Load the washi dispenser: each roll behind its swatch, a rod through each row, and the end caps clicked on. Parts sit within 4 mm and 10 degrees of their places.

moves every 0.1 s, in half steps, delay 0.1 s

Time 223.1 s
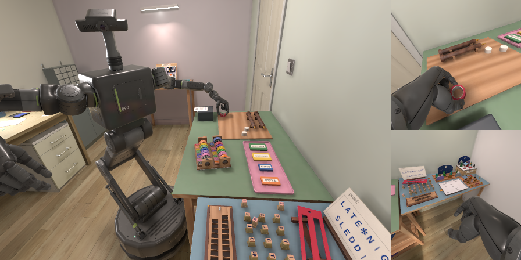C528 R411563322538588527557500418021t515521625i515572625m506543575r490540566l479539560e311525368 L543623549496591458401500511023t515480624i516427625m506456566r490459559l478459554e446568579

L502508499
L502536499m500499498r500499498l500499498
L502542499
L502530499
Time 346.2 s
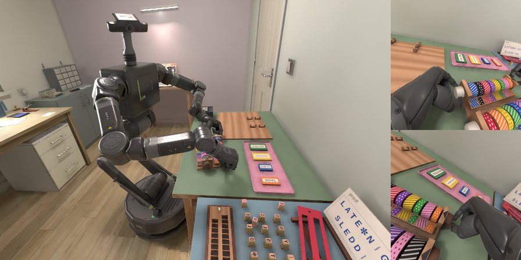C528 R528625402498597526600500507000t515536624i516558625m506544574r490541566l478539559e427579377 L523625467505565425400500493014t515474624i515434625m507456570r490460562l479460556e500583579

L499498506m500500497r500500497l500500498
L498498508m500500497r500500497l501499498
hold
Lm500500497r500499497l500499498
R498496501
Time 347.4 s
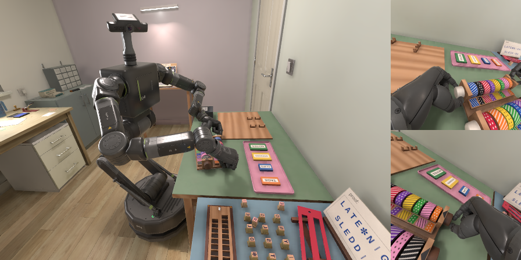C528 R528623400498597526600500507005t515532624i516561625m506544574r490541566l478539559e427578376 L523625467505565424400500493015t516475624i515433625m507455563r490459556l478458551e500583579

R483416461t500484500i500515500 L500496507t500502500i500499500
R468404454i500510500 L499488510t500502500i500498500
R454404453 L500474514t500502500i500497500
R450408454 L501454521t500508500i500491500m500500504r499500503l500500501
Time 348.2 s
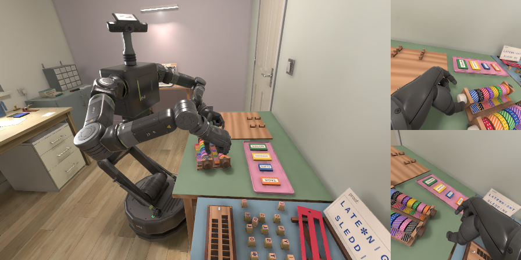C528 R515592384499597525600500507032t515514625i515579625m506544574r490541566l478539559e417565367 L525613472506565425400500493036t515488624i515418626m507457570r490459560l479460556e501575585

L542432507m500500503r500500504e513456509
R499498503 L534450505e509468504
L523466502m500500501r500500502l500500502e506478501
L511480503
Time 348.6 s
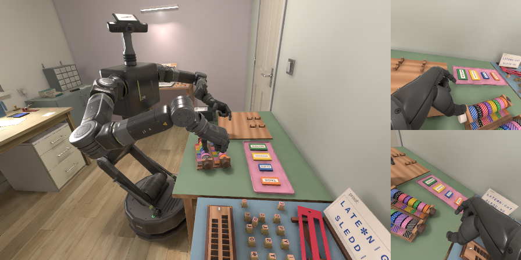C528 R514590383498597526600500507032t515514625i515579625m506544574r490541566l478539559e416563367 L534600474505566425400500493043t515493624i515413625m506457574r490460565l478460557e504566587

R497498502
Ll501501501
L498498501
hold
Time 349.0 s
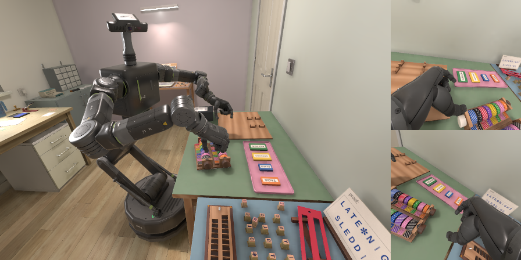C528 R514590383498597526600500507032t515514625i515579625m506544574r490541566l478539559e416563367 L535598474505565425400500493043t515493624i515413625m506457574r490460566l478460559e504565587

hold
hold
hold
hold
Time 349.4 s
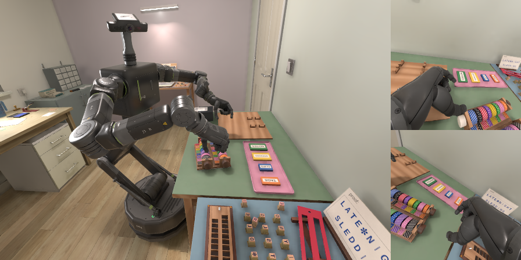C528 R514590383498597526600500507032t515514625i515579625m506544574r490541566l478539559e416563367 L535598474505565425400500493043t515493624i515413625m506457574r490460566l479461560e504565587

hold
hold
hold
hold
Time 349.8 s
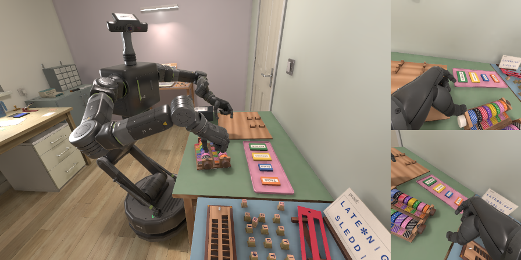C528 R514590383498597526600500507032t515514625i515579625m506544574r490541566l478539559e416563367 L535598474505565425400500493043t515493624i515413625m506457574r490460566l479461560e504565587

done
